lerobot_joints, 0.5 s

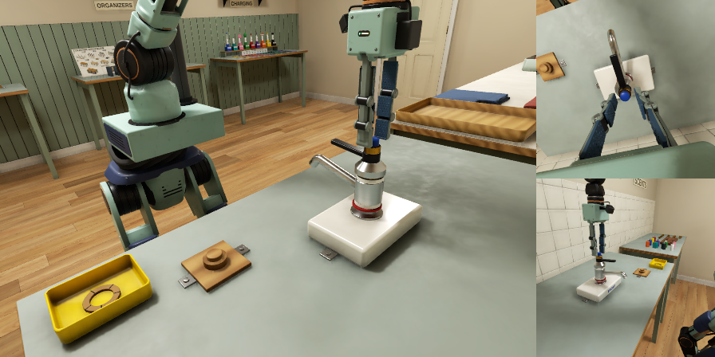R joints -21 36 -8 76 5 68 13, 587 156 203, 1 0 -100, 1 100 0, 40. Torso joints 385. Base. Camera 862 -308 374, -70 57 -44, 65 75 -6
{"j1.pos": -20.7, "j2.pos": 36.2, "j3.pos": -8.1, "j4.pos": 75.9, "j5.pos": 5.3, "j6.pos": 67.9, "j7.pos": 12.6, "grip.pos": 29, "t1.pos": 385.3, "forward.pos": 0.0, "left.pos": 0.0, "turn_left.pos": 0.0}

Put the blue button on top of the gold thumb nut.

{"j1.pos": -20.8, "j2.pos": 33.9, "j3.pos": -8.2, "j4.pos": 73.9, "j5.pos": 5.0, "j6.pos": 72.2, "j7.pos": 13.0, "grip.pos": 29, "t1.pos": 385.3, "forward.pos": 0.0, "left.pos": 0.0, "turn_left.pos": 0.0}
